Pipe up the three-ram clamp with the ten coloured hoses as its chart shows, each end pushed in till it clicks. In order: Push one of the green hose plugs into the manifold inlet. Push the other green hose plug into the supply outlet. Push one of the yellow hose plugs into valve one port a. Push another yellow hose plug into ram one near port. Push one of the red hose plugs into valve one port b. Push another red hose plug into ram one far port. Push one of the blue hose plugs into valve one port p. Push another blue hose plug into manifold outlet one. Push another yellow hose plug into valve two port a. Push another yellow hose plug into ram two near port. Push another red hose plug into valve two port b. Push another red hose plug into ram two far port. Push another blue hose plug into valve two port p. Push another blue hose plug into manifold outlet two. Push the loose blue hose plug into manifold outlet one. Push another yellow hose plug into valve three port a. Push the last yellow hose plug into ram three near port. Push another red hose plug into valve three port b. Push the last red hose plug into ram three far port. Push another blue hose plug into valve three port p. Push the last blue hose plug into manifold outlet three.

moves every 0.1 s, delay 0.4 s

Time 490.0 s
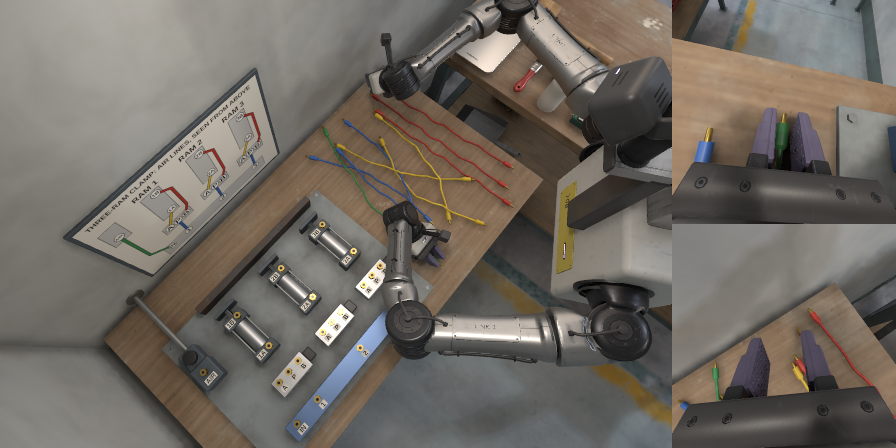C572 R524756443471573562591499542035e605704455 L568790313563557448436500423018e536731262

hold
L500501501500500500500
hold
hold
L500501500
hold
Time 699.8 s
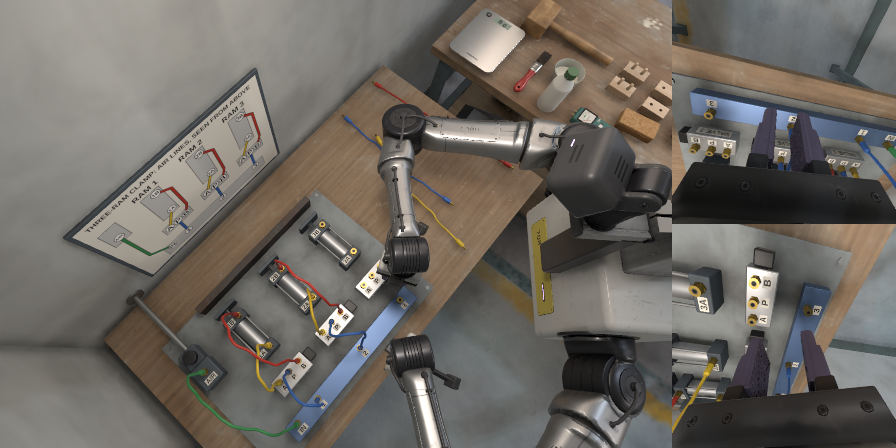C572 R532752295499600497594500467035e536721377 L535755246507600495438500421018e551683173

hold
B499499499
B494493493
B485481481
B476468468
B470459460
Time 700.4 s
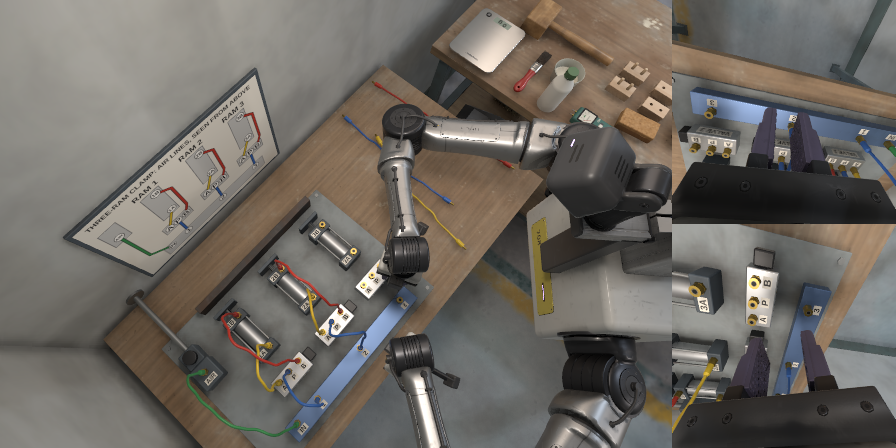C572 R532752295499600497594500467035e536721377 L535754246507600495438500422018e550683174

B470456459
B475460464
B483471474
B491486487
hold
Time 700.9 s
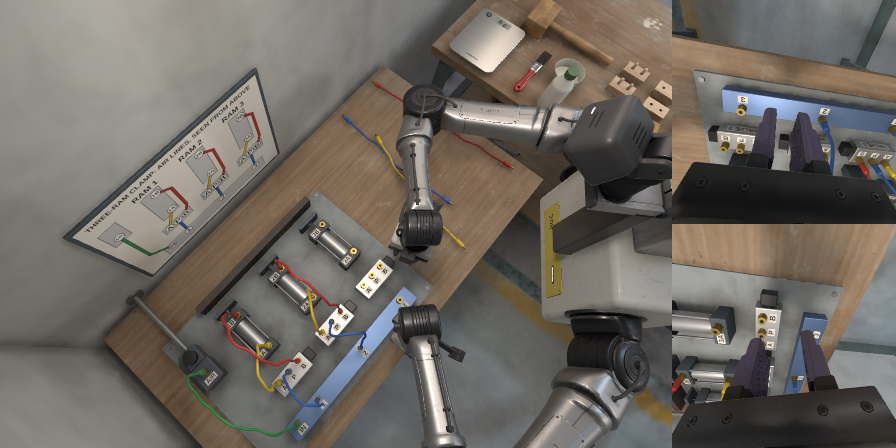C572 R546752322499600497590500457035e559721402 L544755273506600494430500429018e551683198

hold
hold
hold
hold
hold
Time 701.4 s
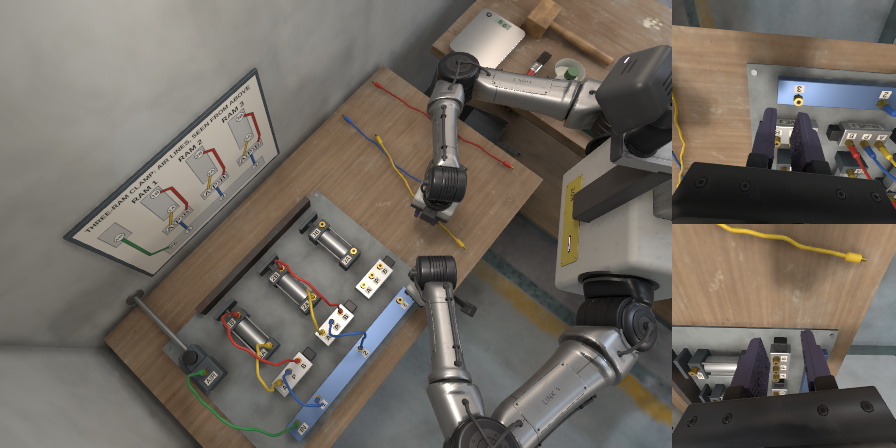C572 R553752332499600496588500452035e570722413 L548754284506600493426500432018e552683210

hold
hold
hold
hold
R499504515504496498500e502486510 L504503504498500498517
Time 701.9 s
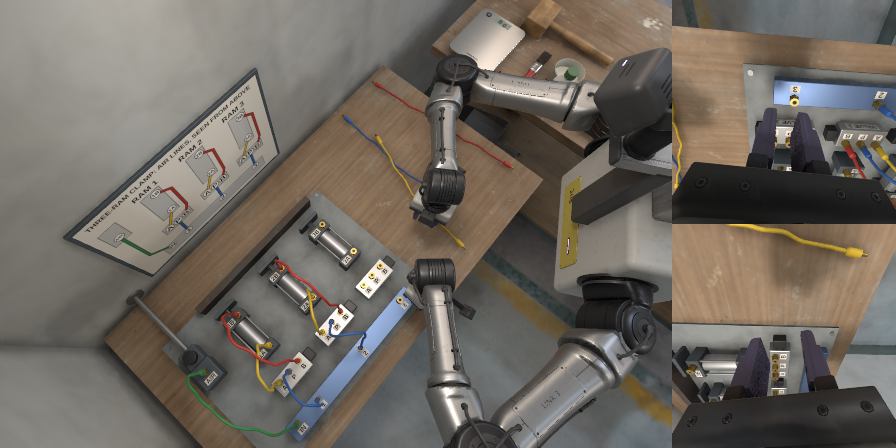C572 R553752333499600497588500452035e570721413 L548754284506600494426500432018e552683209

R498508531508491497500e506481520 L509507508495500495500
R497511544511489496500e509483523 L513511513492501493500
R498512547512487495500e510479524 L515512515491501492500
R497513547513487495500e510479522 L517512515490500491500
R496512546513487496500e510479520 L517512515490500491500
